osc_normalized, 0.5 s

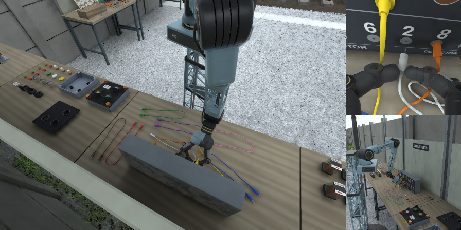R 503 387 63, 71 17 -69, 30 -95 7, 6, tips 0 -17 159, 30 92 177, 0 12 161, -30 92 178. Camera 779 549 855, -43 -46 -78, -70 71 -3

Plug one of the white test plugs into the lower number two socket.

[0.057, 0.021, -0.003, 0.001, 0.000, -0.013, 1.00, 0.000, 0.000, 0.000, 0.000, 0.017, -0.005, 0.000, 0.000, 0.000, 0.000, 0.012, -0.007]
